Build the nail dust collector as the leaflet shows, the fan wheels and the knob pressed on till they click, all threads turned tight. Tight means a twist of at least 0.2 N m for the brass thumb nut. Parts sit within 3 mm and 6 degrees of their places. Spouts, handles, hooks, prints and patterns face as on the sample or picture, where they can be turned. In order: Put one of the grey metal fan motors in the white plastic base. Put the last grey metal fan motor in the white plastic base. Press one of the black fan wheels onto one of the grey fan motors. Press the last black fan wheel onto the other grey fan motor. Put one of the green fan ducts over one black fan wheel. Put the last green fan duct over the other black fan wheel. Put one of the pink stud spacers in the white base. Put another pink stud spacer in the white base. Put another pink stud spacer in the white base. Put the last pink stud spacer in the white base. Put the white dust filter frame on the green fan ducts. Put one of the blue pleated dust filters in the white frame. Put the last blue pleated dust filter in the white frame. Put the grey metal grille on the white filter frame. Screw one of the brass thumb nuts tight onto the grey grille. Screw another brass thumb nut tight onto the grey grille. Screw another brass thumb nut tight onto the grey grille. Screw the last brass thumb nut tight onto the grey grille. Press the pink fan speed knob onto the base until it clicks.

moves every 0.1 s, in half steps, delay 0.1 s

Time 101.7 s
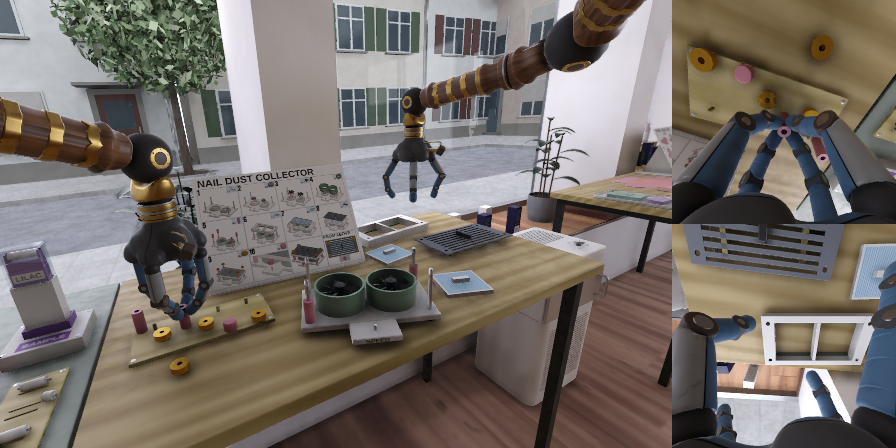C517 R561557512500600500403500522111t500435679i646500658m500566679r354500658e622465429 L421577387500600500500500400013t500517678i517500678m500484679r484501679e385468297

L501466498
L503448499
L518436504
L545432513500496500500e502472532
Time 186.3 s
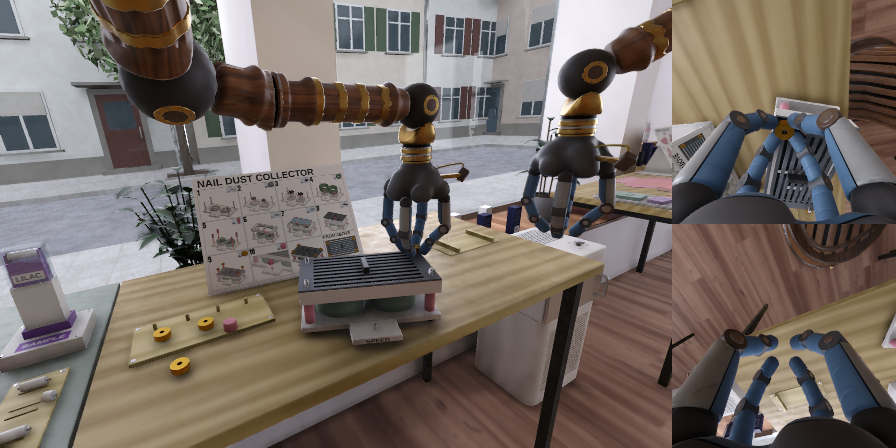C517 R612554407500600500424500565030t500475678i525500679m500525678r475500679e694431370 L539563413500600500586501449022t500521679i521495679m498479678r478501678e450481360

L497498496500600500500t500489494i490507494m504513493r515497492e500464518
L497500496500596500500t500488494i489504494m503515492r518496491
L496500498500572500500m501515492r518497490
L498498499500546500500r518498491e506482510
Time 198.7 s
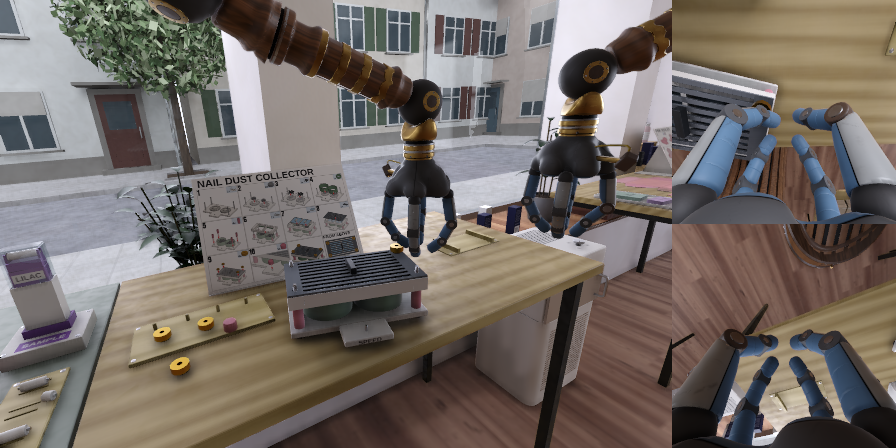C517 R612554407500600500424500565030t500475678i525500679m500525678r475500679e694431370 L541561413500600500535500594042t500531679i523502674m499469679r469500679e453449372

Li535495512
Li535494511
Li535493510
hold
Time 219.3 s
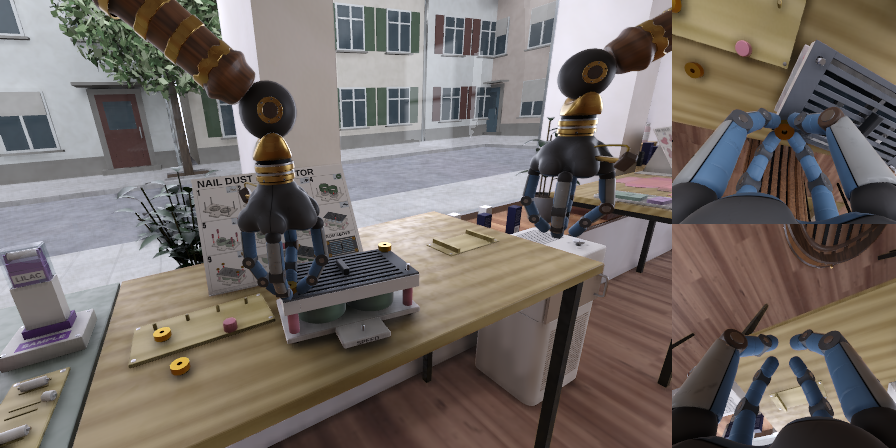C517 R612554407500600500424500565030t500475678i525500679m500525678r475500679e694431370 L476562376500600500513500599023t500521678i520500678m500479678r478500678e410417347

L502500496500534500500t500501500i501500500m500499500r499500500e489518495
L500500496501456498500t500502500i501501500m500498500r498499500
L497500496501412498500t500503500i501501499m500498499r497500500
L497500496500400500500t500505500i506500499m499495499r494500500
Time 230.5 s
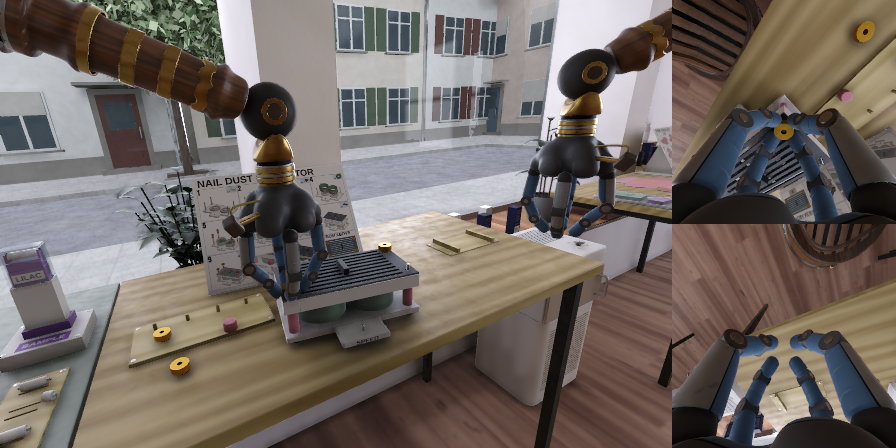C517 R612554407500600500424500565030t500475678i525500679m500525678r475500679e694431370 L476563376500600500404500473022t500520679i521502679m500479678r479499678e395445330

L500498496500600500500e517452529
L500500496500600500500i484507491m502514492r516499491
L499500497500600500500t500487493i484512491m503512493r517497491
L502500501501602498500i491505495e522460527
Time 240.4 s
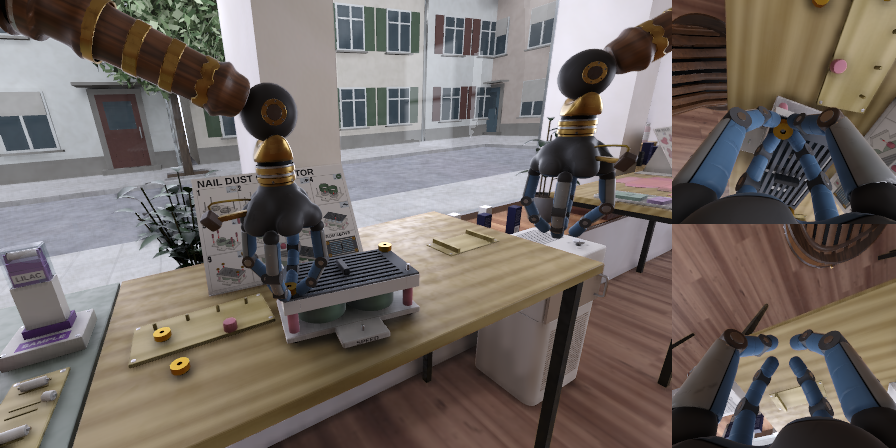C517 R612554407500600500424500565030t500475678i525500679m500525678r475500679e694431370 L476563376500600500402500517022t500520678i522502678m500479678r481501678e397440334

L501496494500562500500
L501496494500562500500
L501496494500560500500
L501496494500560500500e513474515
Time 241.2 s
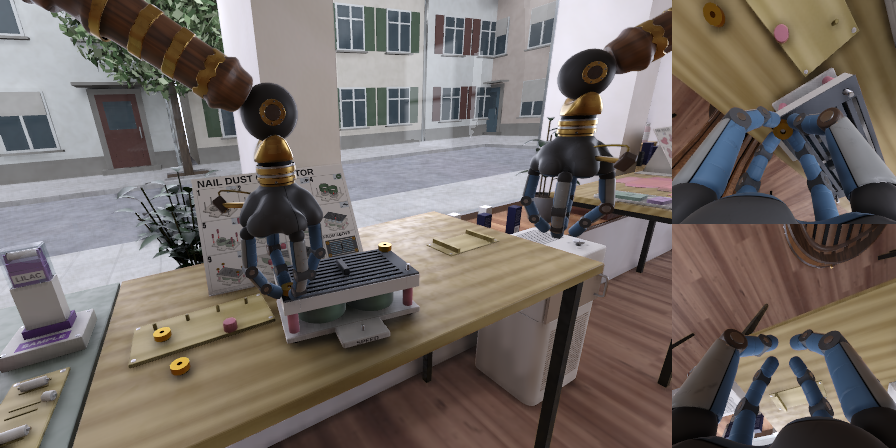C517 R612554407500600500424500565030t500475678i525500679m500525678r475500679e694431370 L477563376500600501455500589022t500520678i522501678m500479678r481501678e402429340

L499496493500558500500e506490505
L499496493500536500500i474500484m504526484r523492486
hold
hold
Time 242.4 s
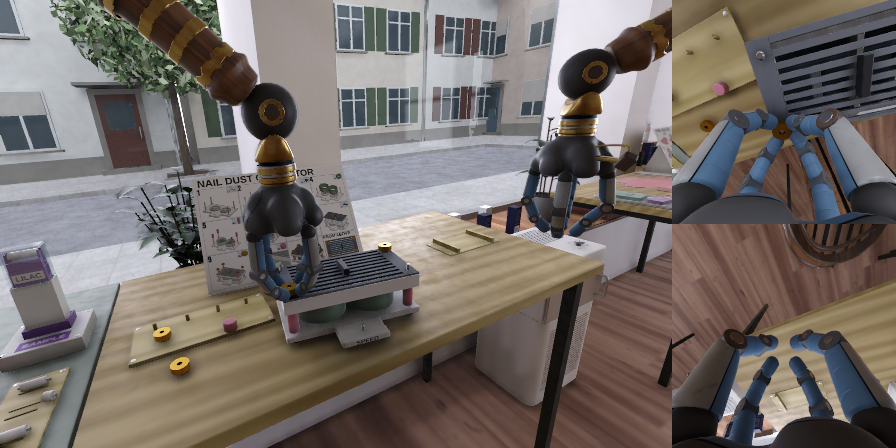C517 R612554407500600500424500565030t500475678i525500679m500525678r475500679e694431370 L477563376501600500572499569020t500518677i522496678m492478677r483507677e410418347

L494496495499542502500i474510484m518526484r519479488
Lt500487492i474510484m518526483r519488488
Lt500486492i473508484m518526483r519495488
hold
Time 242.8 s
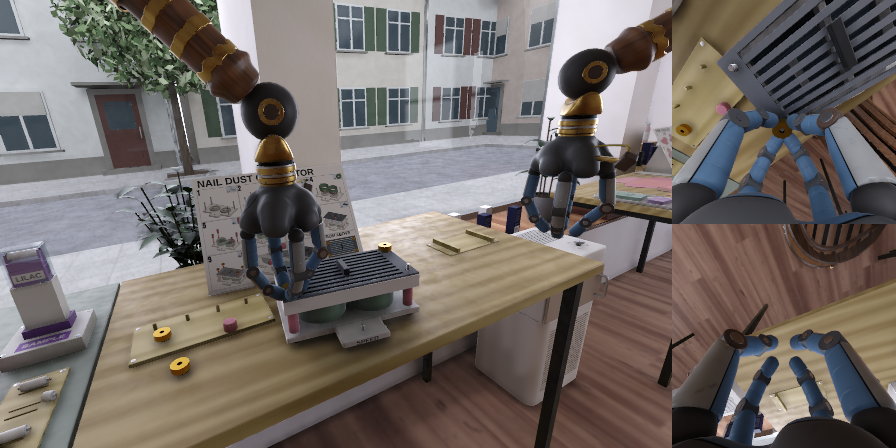C517 R612554407500600500424500565030t500475678i525500679m500525678r475500679e694431370 L477563376500600500588500547020t500519677i523498678m494480677r482494677e413414349

L499500497500500500500m518525483r518497489
hold
Lt499485491i472505483m518525483r517499490
hold
L498498499t500490495i481503490m510518490r511500494
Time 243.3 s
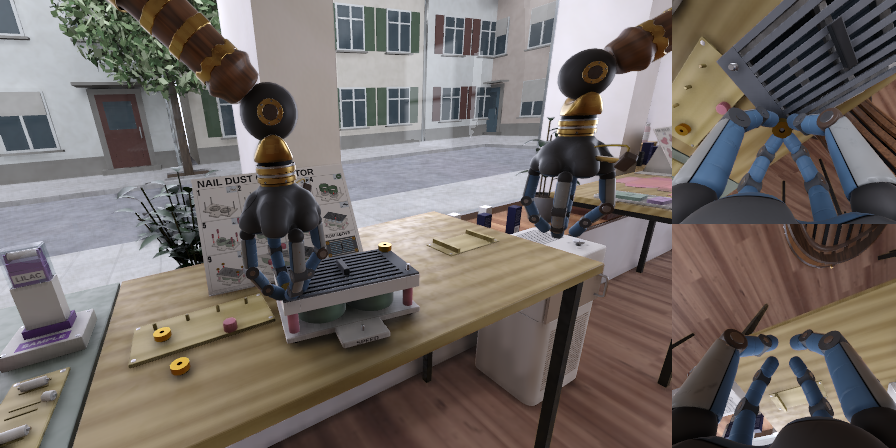C517 R612554407500600500424500565030t500475678i525500679m500525678r475500679e694431370 L477563376500600500588500548020t500520677i523499678m496480677r483495677e413414349

L497498501500498500500t500498499i495501498m503504498r503500499
L496496503t500501500i501500500m500499500r499500500
Lt500501500i501500500m501499500r499500500
Lt500502499i502500499m501499499r499500499
Lt500502500i503500500m501498500r499500499
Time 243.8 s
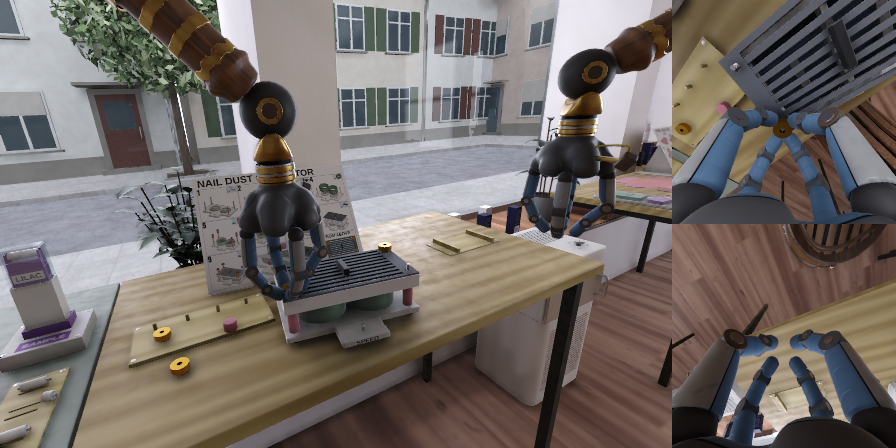C517 R612554407500600500424500565030t500475678i525500679m500525678r475500679e694431370 L477563376501600500588499548025t500521678i525499679m494477678r480495678e413414349

Lt500506500i505501500m503495500r494501499
L499498497500498500500t500506501m505493501r492504500
Lt500505501m504495501r491505501
Lr495504502
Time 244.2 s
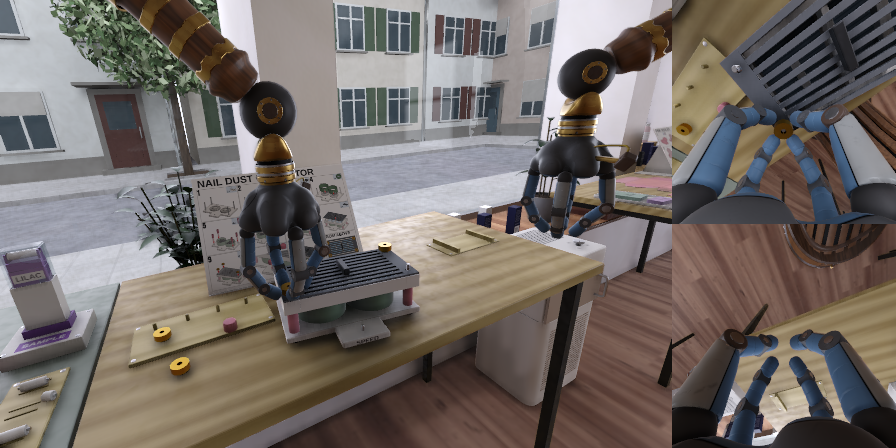C517 R612554407500600500424500565030t500475678i525500679m500525678r475500679e694431370 L477562376501600500587500549034t500527678i529500678m497473678r475496677e413414349

Lr499502501
Lt500501500m501500500
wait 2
L497500496
L498502495501494503500
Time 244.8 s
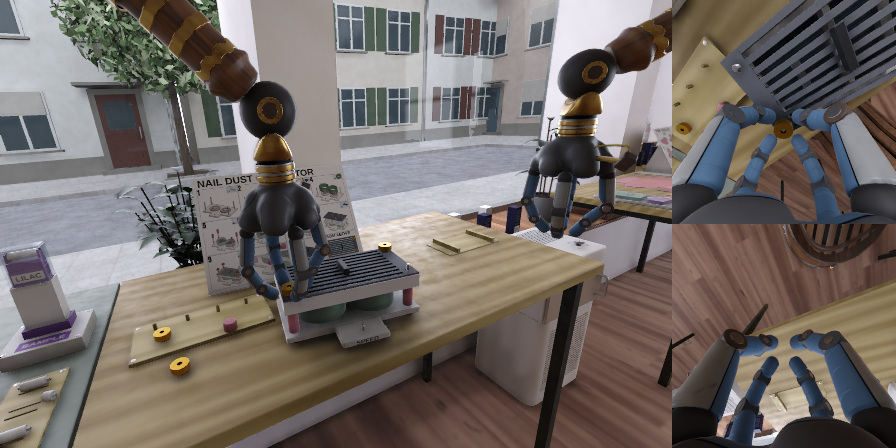C517 R612554407500600500424500565030t500475678i525500679m500525678r475500679e694431370 L477562376501600500587500549039t500529679i530500678m500470679r470500679e413414349

L500502496501458503500
L501500498500418500500e481526488
L497500496500400500500
L497500496500398500500
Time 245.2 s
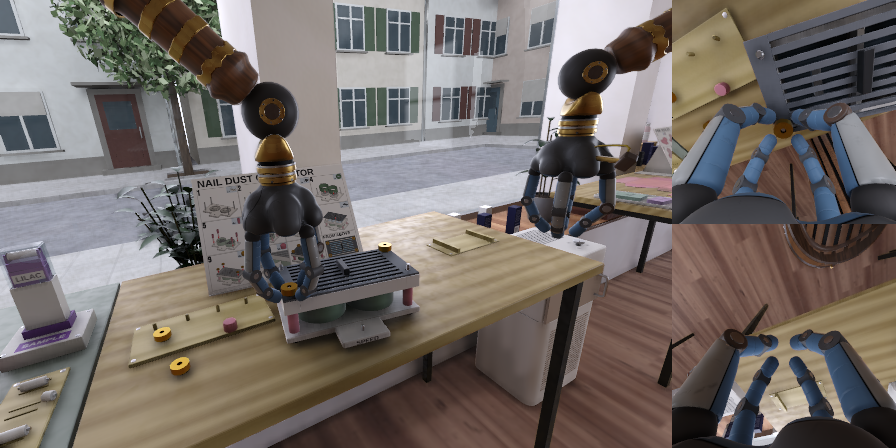C517 R612554407500600500424500565030t500475678i525500679m500525678r475500679e694431370 L477563376500600500568500574039t500529678i530500678m500470679r471500679e410417348

L499500497500398500500e473540478
L499500497500398500500
L499500497500400500500e478536480
L499500497502400501500
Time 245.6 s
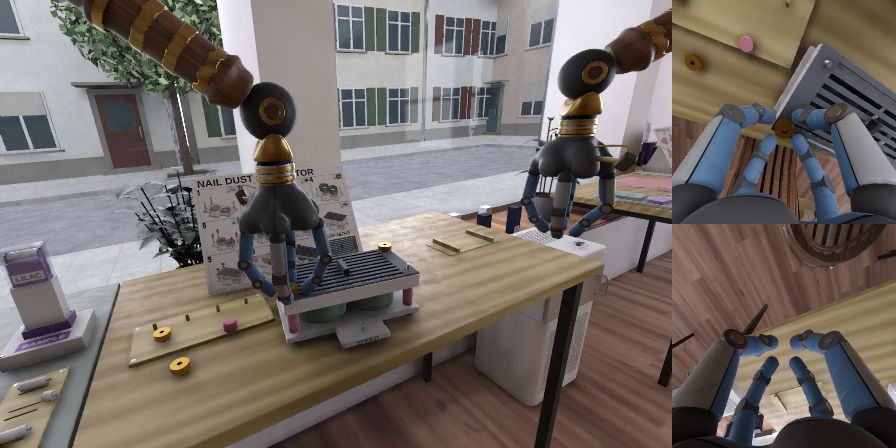C517 R612554407500600500424500565030t500475678i525500679m500525678r475500679e694431370 L476563376500600499497501600039t500529678i530500678m500470679r471500679e404425342

L499500497502398501500
L500500496500398500500e480544477
L499500497500400500500
L501500498500400500500e486540479
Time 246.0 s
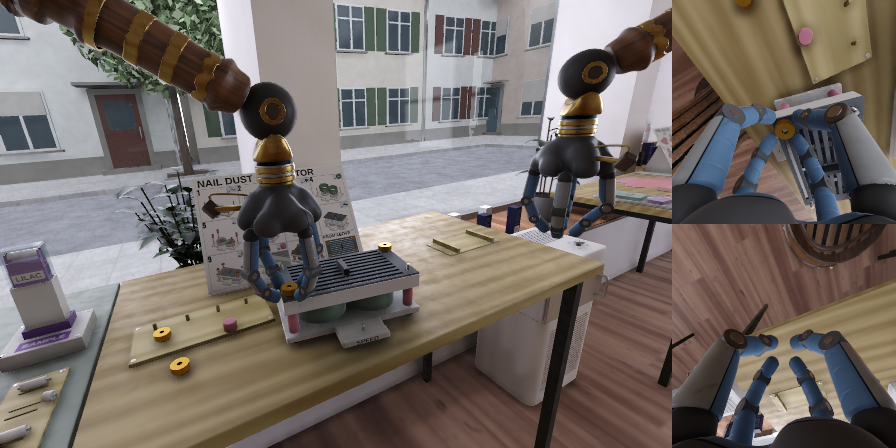C517 R612554407500600500424500565030t500475678i525500679m500525678r475500679e694431370 L476563376500600500422500562039t500529678i530500678m500470679r471500679e399434337

L501500498500398500500
L498500499500398500500i500500501m497501500
L499500497500398500500e488550474
L499500497500398500500
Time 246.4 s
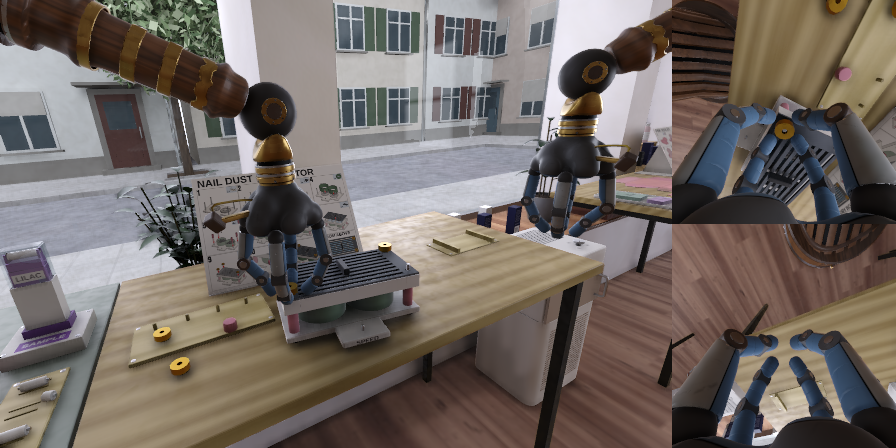C517 R612554407500600500424500565030t500475678i525500679m500525678r475500679e694431370 L476563376500600500401500490039t500529679i530500679m500470679r471500678e395444331

L499500497500400500500e493550474
L499500497500400500500
L499500497502398501500e499554475
L500500496500398500500
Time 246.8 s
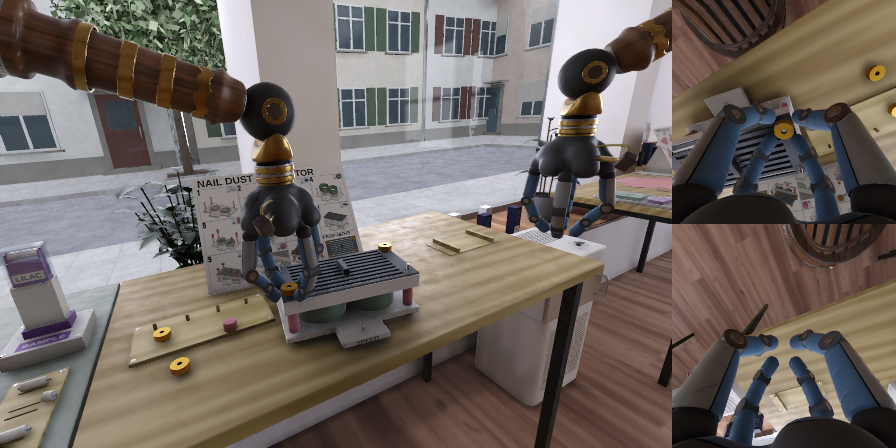C517 R612554407500600500424500565030t500475678i525500679m500525678r475500679e694431370 L476563376501600500436500423039t500529679i530500679m500471679r471500678e393455324

L499500497500400500500e503558472
L498500499500398500500i499498499m500499500
L497500501501398503500e510558476
L498500504502396501500i497490499m498500500
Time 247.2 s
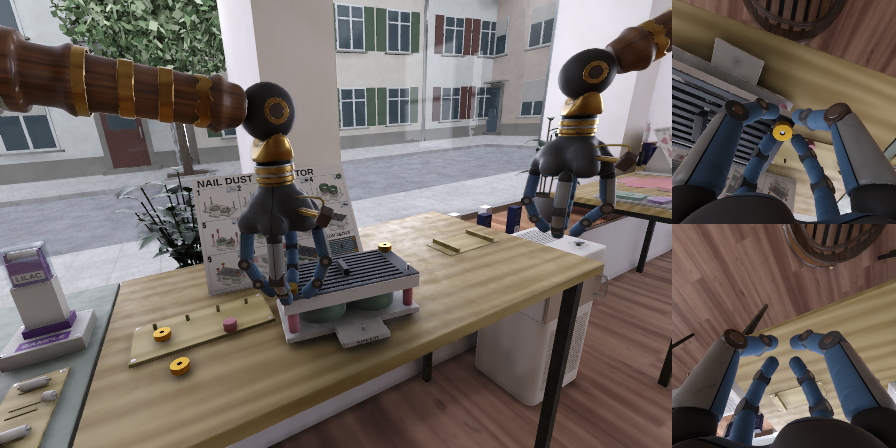C517 R612554407500600500424500565030t500475678i525500679m500525678r475500679e694431370 L477563375501600499507499400039t500529679i531511679m501471679r471500679e393468317

L499500506502396501500t500499500i496485499m499501500r501500500e512560470
L499500502500428500500t500496500i495492500m500499500r504500500
L499500497502472501500i496499500
Lt500496500i496501500r505500500
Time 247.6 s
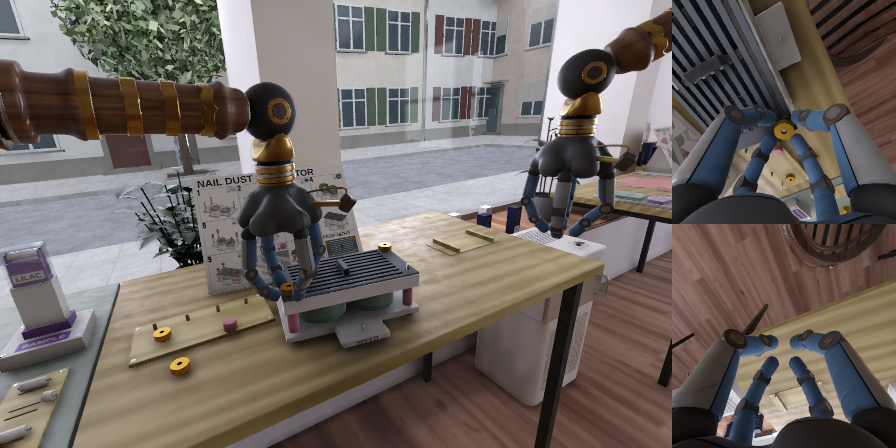C517 R612554407500600500424500565030t500475678i525500679m500525678r475500679e694431370 L476563376500600500563500422037t500527679i527499679m500471678r473500679e395480312

Lt500496500i496501500r505500500
Lt500496500i495501500r505500500
Lt500496500r505500500
Lt500496500i494502499r500500499
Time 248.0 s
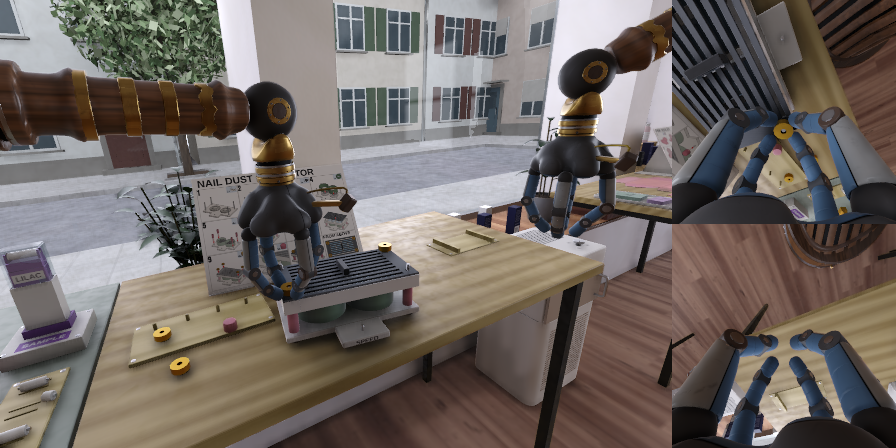C517 R612554407500600500424500565030t500475678i525500679m500525678r475500679e694431370 L476563376500600501563501423033t500522679i524498679m500470679r477500679e395480311

Lt500501500i493502499r500500499
Li496502499
Lt500495497i493502496m500505498r509500497
Lt500490496i487502493m500511496r515500494
Lt500487494i482502490m500516493r519500491
Li482503490m500512494
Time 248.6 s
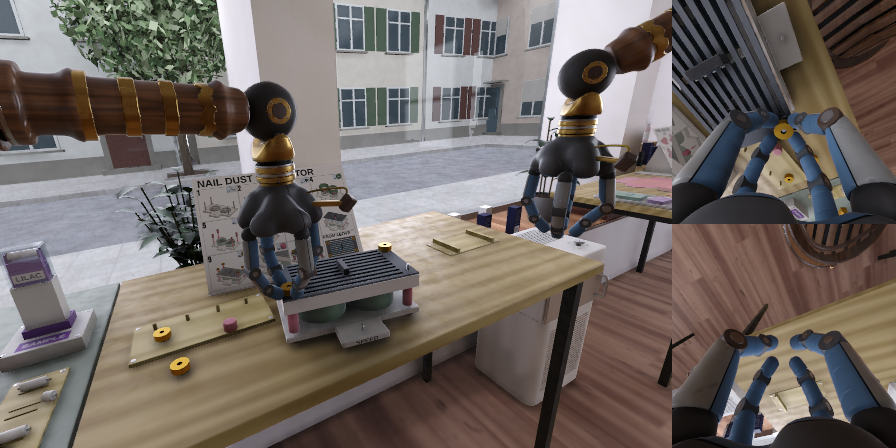C517 R612554407500600500424500565030t500475678i525500679m500525678r475500679e694431370 L477563376500600501563501423027t500521678i522497679m500474677r478500679e395480311

Lt500490495i483504491m500508496
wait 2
L499500497500526500500t500488493i479504488m500511494r520501489
L499500497500552500500t500483490i472505483m500517490r527501484
L499500497499560502500i471507482m501518489r527500483e493460528
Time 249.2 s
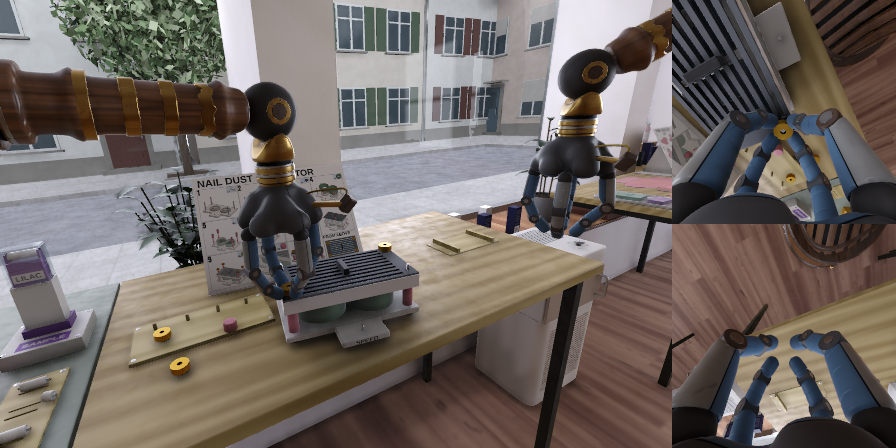C517 R612554407500600500424500565030t500475678i525500679m500525678r475500679e694431370 L476563376500600501557501418023t500520678i522495679m500477676r479500679e395479311

L499498497499562502500t500483490i473510483m503518490r527498483
L499498497498562499500i474514484m505517490r527495483
L499498497498562499500i475517485m508516491r526492484e496460522
L499498497500562500500
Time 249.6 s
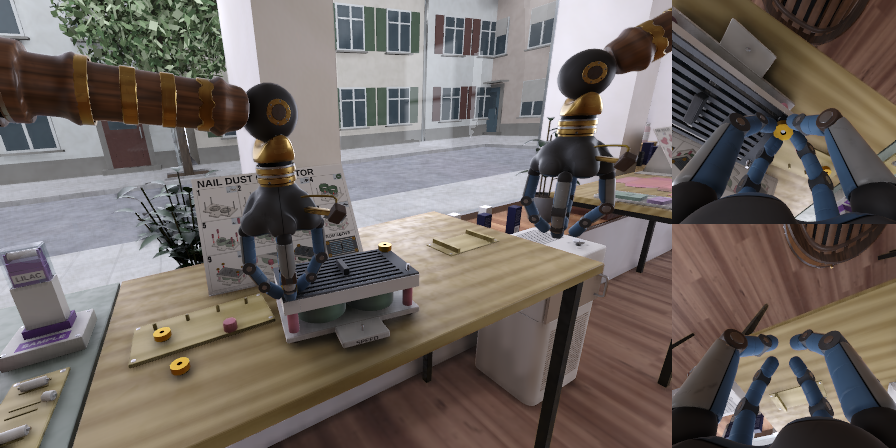C517 R612554407500600500424500565030t500475678i525500679m500525678r475500679e694431370 L477563376500600500515500401021t500519678i519491677m494478675r481505678e394471316

L498498499500560500500i476517485m513517491r526488484
L498498499500546500500
L498498499502530501500i477518485m514517490r526486484e500478513
L501498498503524499500t500482490i476521485m515517491r524484485
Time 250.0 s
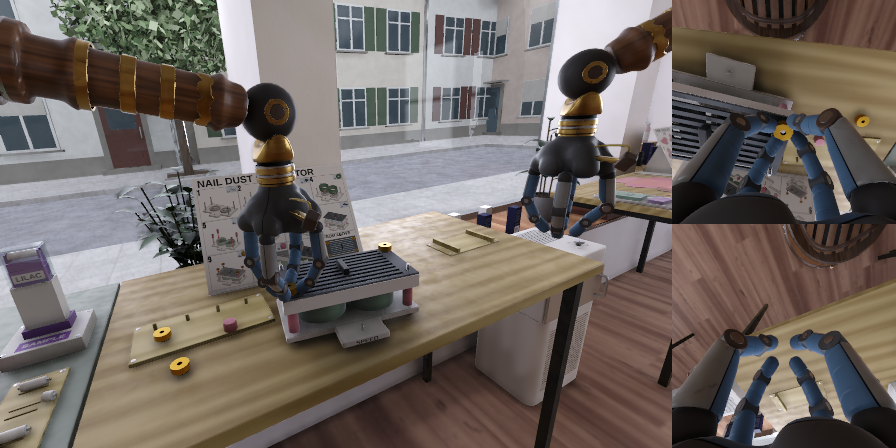C517 R612554407500600500424500565030t500475678i525500679m500525678r475500679e694431370 L476563376500600500475500403021t500519678i519492677m493478675r482507677e393464320

L501498498501524498500i475523484m516516490r523483485
L499498497500500500500m517516490r522482485
Lm518516490r522480485
hold
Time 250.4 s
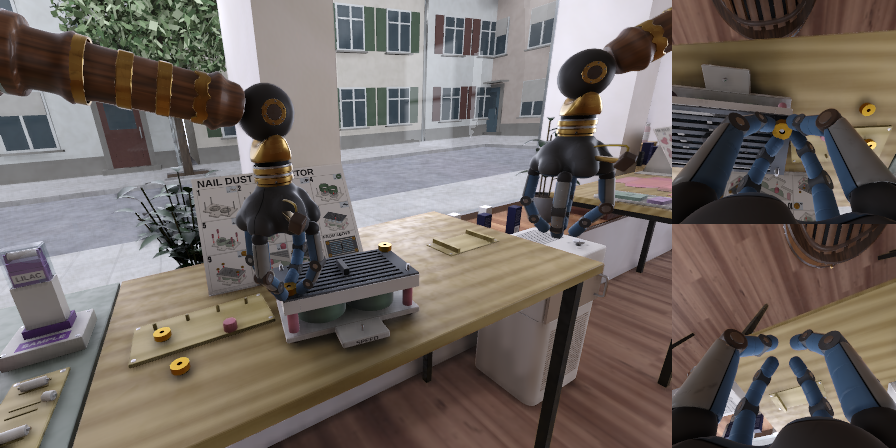C517 R612554407500600500424500565030t500475678i525500679m500525678r475500679e694431370 L476563376500600500466500406020t500518678i521491678m494479675r483506677e393462320

Lm517516490r521481486
hold
Lt499485491i473517484m513516490r520487487
L504500497502500501500t500493496i487506494m507507496r509493495
L504498497502498501500t500501500i500501500m499500500r499500500
L504498497500498500500i501500500m500499500
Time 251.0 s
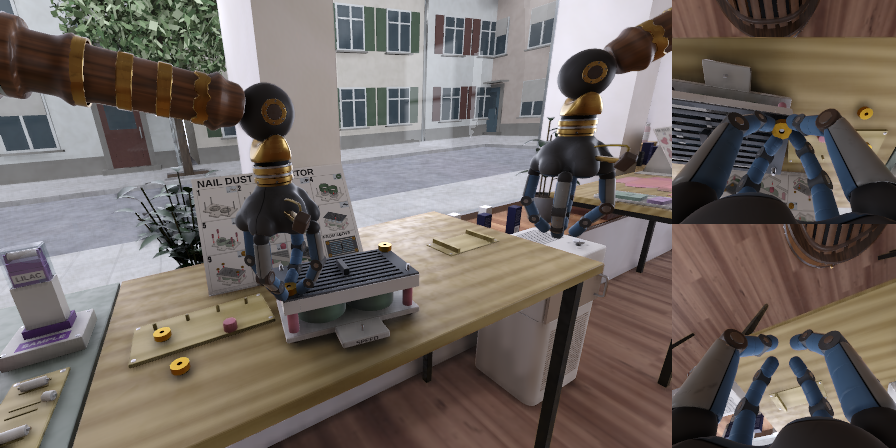C517 R612554407500600500424500565030t500475678i525500679m500525678r475500679e694431370 L476563376500600500469500405021t500519678i521491678m495478675r483505677e393463320

Lt500501500i502501500m501499500r499499500
Lt500501500i502501500m502498500r499499500
Lt500503499i504501500m501496500r497498499
Lt500509500i506505500m503490502r491496500
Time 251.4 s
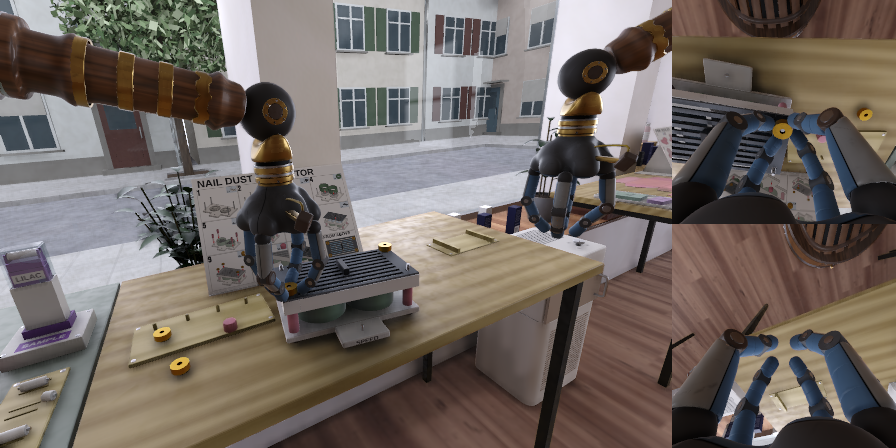C517 R612554407500600500424500565030t500475678i525500679m500525678r475500679e694431370 L476563376500600500470500405025t500521678i524491678m495476675r480506678e393463320

Lt500509500i506504500m504489502r489495500
Lt500506501i504507501m504493503r491495502
L497492496t500501501m502498502r496497502
L496480496i501504500m501502501r500499501
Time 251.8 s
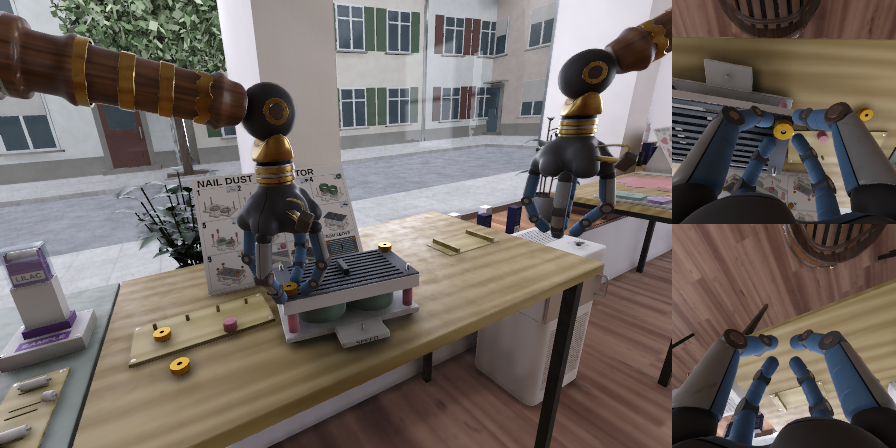C517 R612554407500600500424500565030t500475678i525500679m500525678r475500679e694431370 L476563376500600500470500405045t500530678i529496678m499466677r470501678e393463320

L480468490500496500500i500502500m501504500
L461462483500488500500m501504500
L435478474500484500500e465474445
L415504464500482500500e461482425
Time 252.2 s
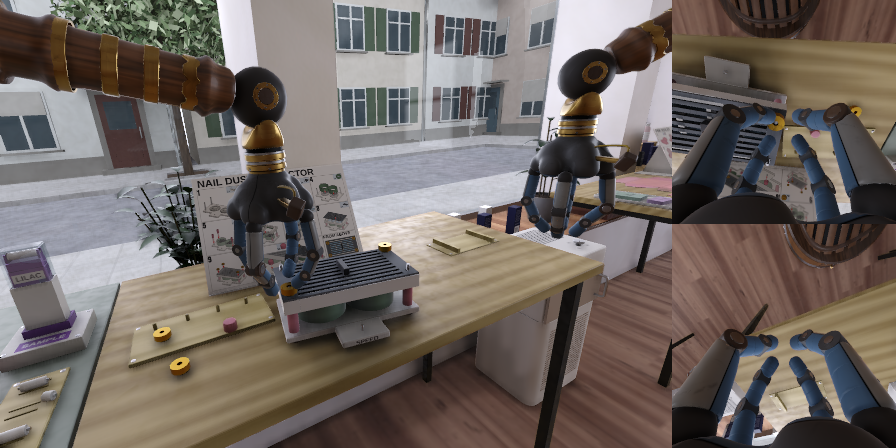C517 R612554407500600500424500565030t500475678i525500679m500525678r475500679e694431370 L472557374500600500474500404041t500530679i530500679m500469679r470500679e389460316

L403526461500482500500e463496412
L403540461500482500500e470506412
L405544462500480500500e478508418
L409544464500480500500e483506422
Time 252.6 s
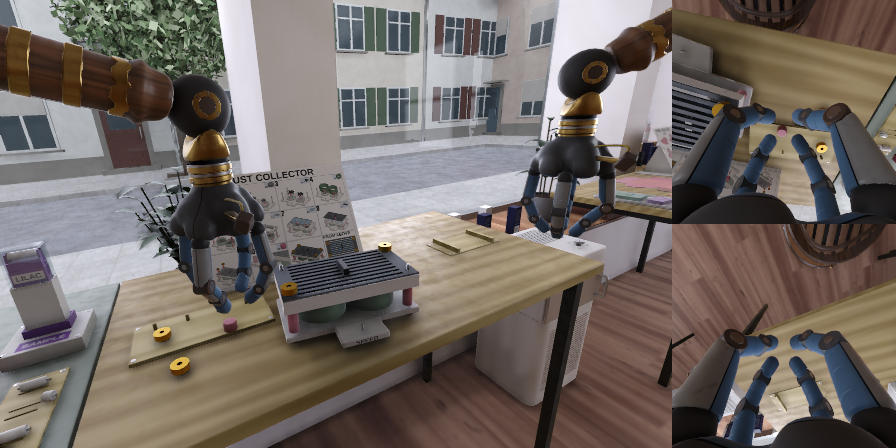C517 R612554407500600500424500565030t500475678i525500679m500525678r475500679e694431370 L452561367500600500487500401040t500530679i530500679m500470679r470500679e381458297

L418548468501482503500e490514435
L433550473501484503500e495518451
L458544481500490500500e499516470
L478532489500494500500
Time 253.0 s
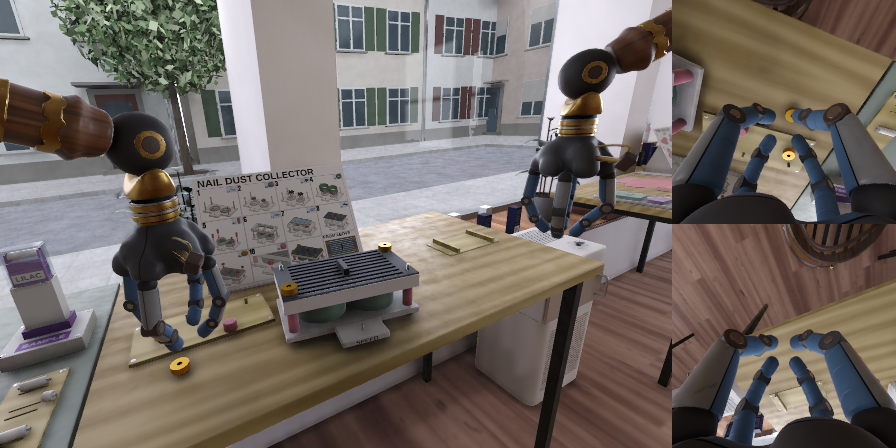C517 R612554407500600500424500565030t500475678i525500679m500525678r475500679e694431370 L436571361500600500499500400040t500530679i530500679m500470679r470500679e379460282

L494518495
L501506498
hold
hold
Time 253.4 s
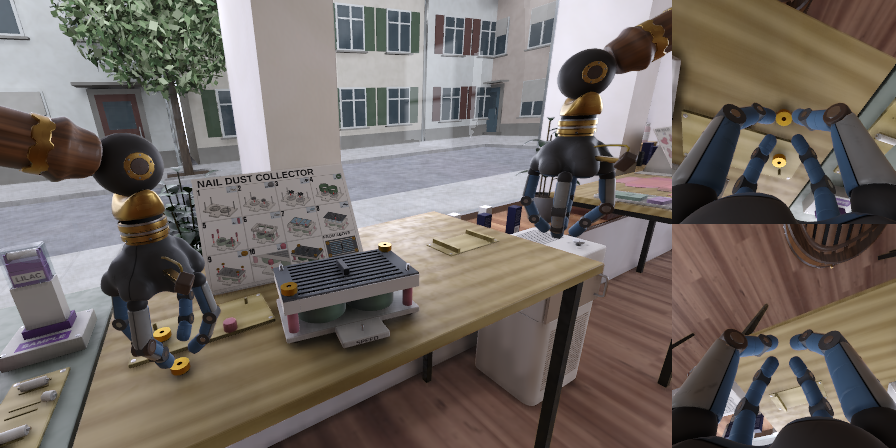C517 R612554407500600500424500565030t500475678i525500679m500525678r475500679e694431370 L432577359500600500504500400040t500530679i530500679m500470679r470500679e379463280

L499510497
L499524497
L499536497
L499538497t500496500i497500500m500502500r503500500
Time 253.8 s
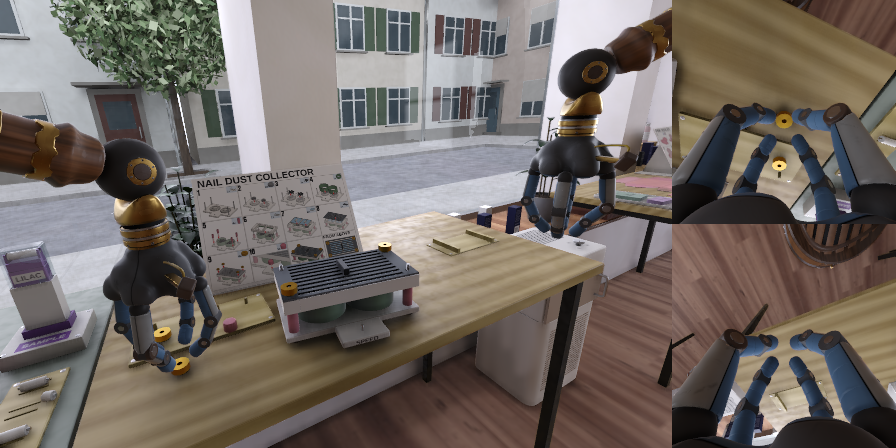C517 R612554407500600500424500565030t500475678i525500679m500525678r475500679e694431370 L432579359500600500504500400040t500530679i530500679m500470679r470500679e380464281

L501532498t500494500i495500500m500505500r505500500
L500520500t500494500i495500500
L501508498t500494500i494500500m500505500r505500500
Lt500495500i495500500m500505500r505500500
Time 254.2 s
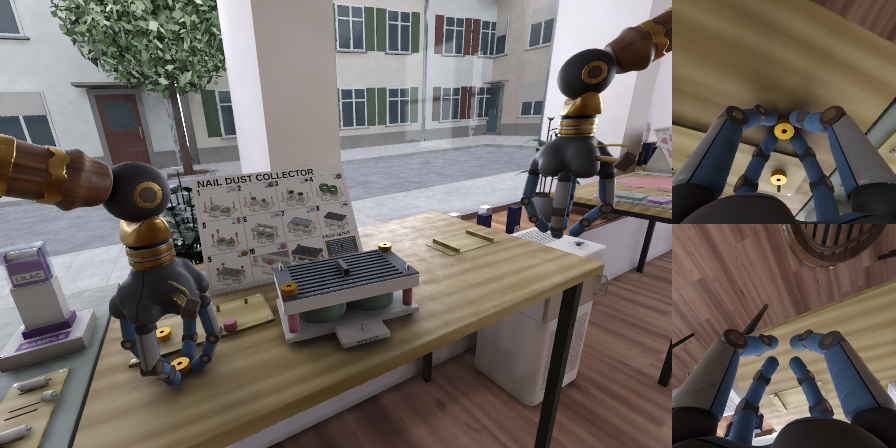C517 R612554407500600500424500565030t500475678i525500679m500525678r475500679e694431370 L432586359500600500503500400031t500524679i526500679m500474679r474500679e381469281

Lt500494500i495500500m500505500r505500500
L498504499t500500499i494500500m500500499r501500500
Lt500495497i493500496m500507496r507500496
Lt500490494i487500492m500514492r514500492
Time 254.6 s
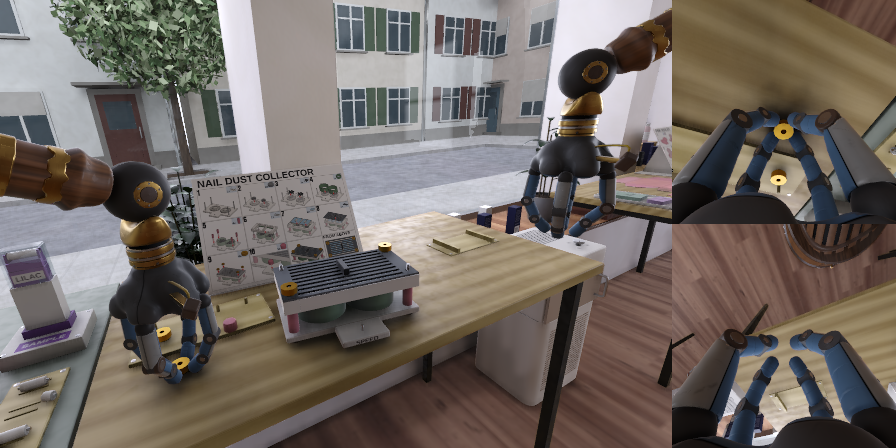C517 R612554407500600500424500565030t500475678i525500679m500525678r475500679e694431370 L432586359500600500503500400026t500521680i522500680m500475680r476500680e381469281

Lt500486493i483499490m500519490r520500489
hold
L499500497t500488494m499518491r518500491
L499494497t500489494
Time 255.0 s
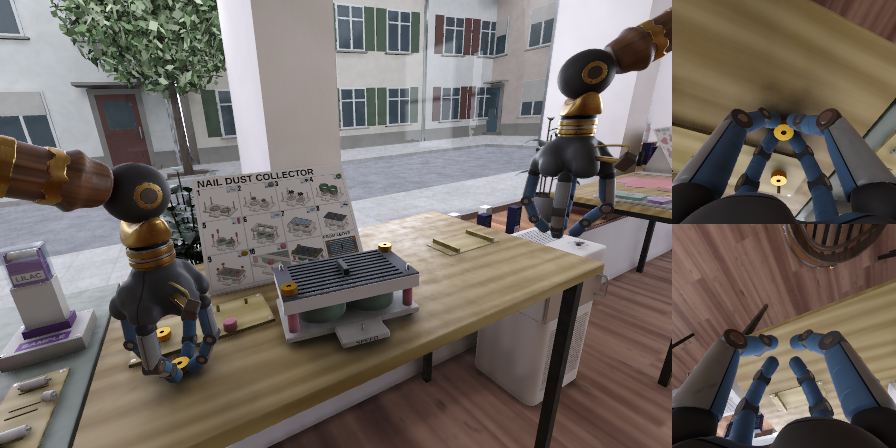C517 R612554407500600500424500565030t500475678i525500679m500525678r475500679e694431370 L432586359500600500504500400023t500519678i521500678m501477678r478500678e381469281

L501484498m498518491
L502468501e493476505
L504458502500496500500
L513448513500478500500
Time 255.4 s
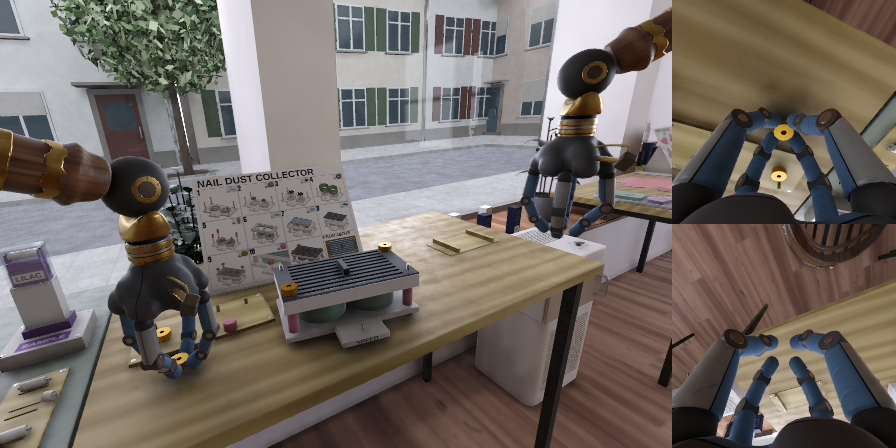C517 R612554407500600500424500565030t500475678i525500679m500525678r475500679e694431370 L432583360500600500504500400023t500519678i520500678m501477678r478500679e380467281

L527442527500456500500
L539448542500442500500
L548460551500436500500e521534548
L553466555500434500500i484498491m498518491r518501490e525538557
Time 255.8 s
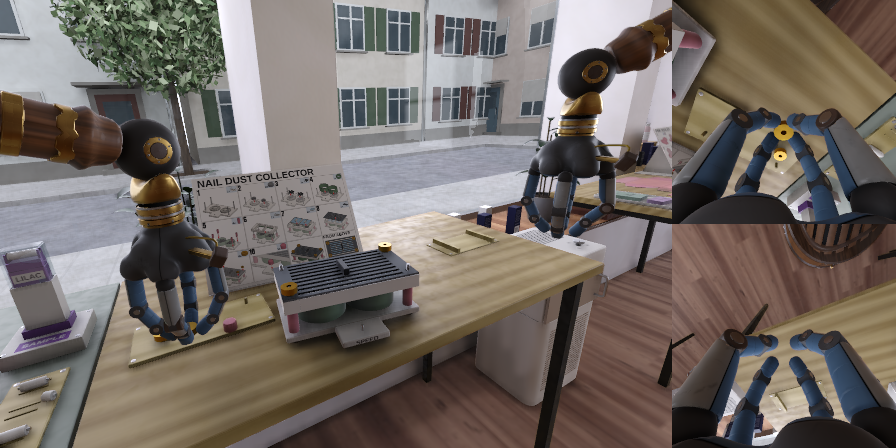C517 R612554407500600500424500565030t500475678i525500679m500525678r475500679e694431370 L437572365500600500532500405023t500519678i520500678m501477678r478500679e381468284

L554466558500434500500e529538559
L555466556500434500500e533540559
L553466555502434501500e536538558
L553468555502434501500e539534562
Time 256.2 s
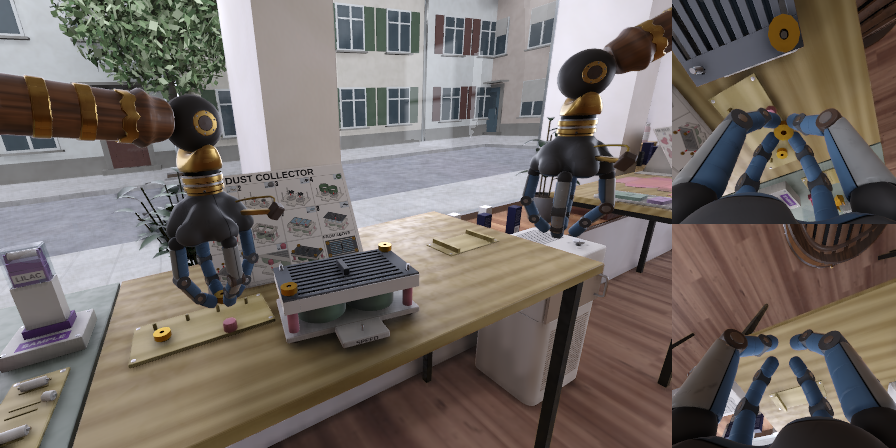C517 R612554407500600500424500565030t500475678i525500679m500525678r475500679e694431370 L449564378500600499574500433023t500519678i520500678m500477678r478500679e387476297

L552466557502434501500e540530562
L553466555502434501500e542528563
L550468552502434501500e542526559
L543474544500440500500e540524549
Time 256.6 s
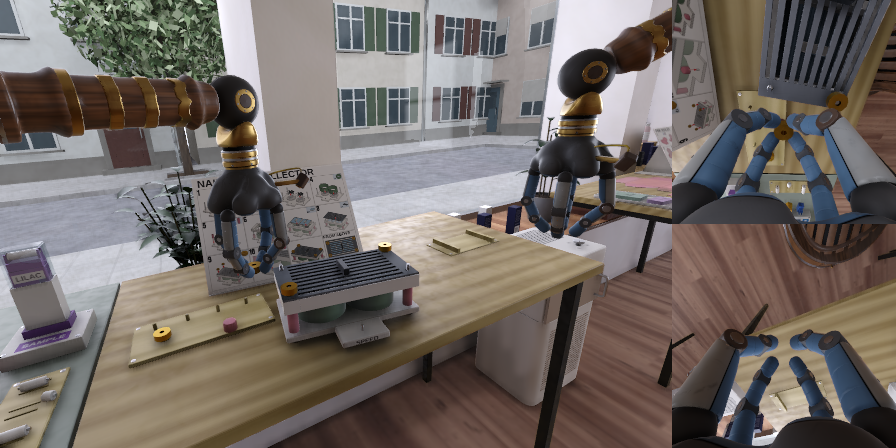C517 R612554407500600500424500565030t500475678i525500679m500525678r475500679e694431370 L461557391499600499597500477023t500519678i520500678m500477678r478500679e396483310

L532478534501448498500e532516538
L521484521503466499500
L513490511502486501500
L505496503502496501500
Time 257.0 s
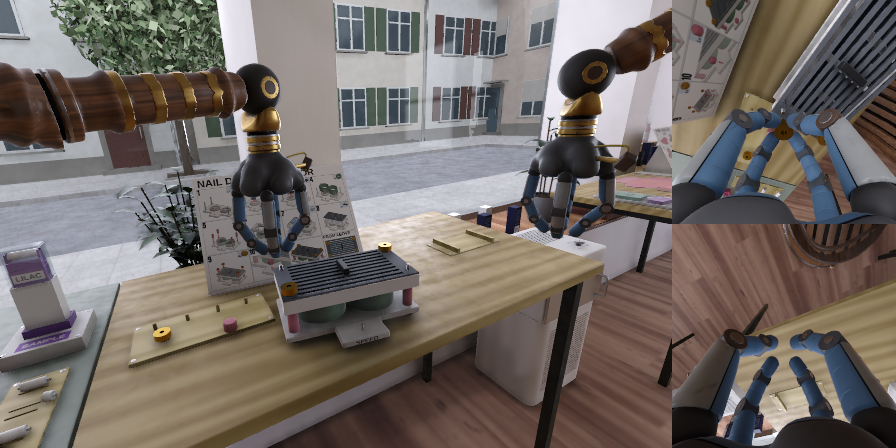C517 R612554407500600500424500565030t500475678i525500679m500525678r475500679e694431370 L468553399500600499599500513023t500519678i520500678m500477678r478500679e403486319

hold
Li484497491m497518490
hold
L499500497
